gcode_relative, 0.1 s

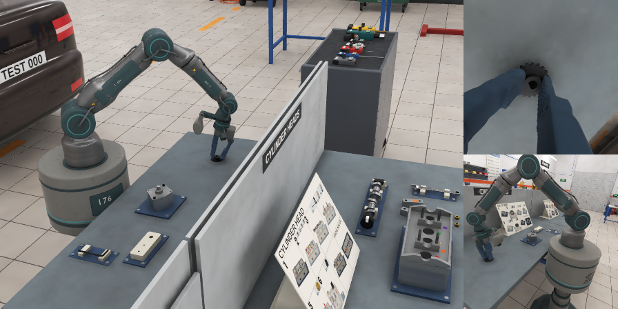R 245 486 23, -21 -17 -96, -76 -59 26, 24. Base. Camera 1767 -833 1076, -65 60 -46, 70 72 -4

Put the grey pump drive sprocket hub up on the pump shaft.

G91 G1 X2.2 Y-6.4 Z8.1 A0.0 B0.0 C-2.0 S0.0
